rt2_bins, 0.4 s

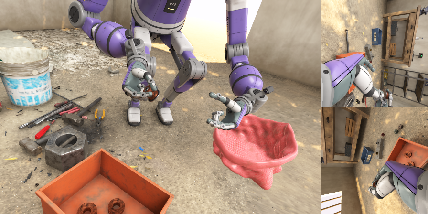R 483 -146 438, 88 48 9, 42 -65 -64, 0, tips 19 35 123, 17 54 122, 6 46 61, -10 44 55. L 511 33 404, -9 -94 33, -75 28 60, 44, tips 16 -6 125, 15 -87 126, 6 -43 74, -10 -40 66. Camera 881 -257 652, -80 29 -52, 24 96 16

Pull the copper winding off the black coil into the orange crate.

0 162 183 152 154 100 162 254 128 128 128 128 128 128 128 128 128 128 128 128 141 116 143 102 148 130 196 128 119 128 128 136 127 127 128 127 128 128 126
